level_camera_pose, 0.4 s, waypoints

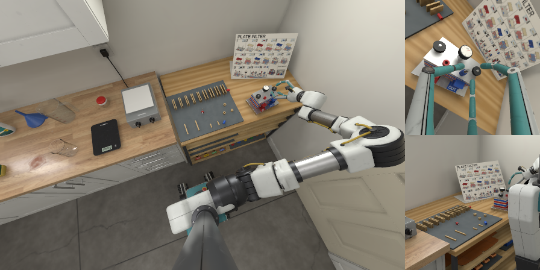R 477 827 631, -23 66 71, 87 -18 46, 46, tips 0 -30 199, 25 15 200, -25 14 199. Base. Camera 979, -1 93 36, 100 1 0
R619707408477566571587482546046t500500500i500500500m500500500 B500500500

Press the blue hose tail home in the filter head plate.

R618708408485588545577482561046
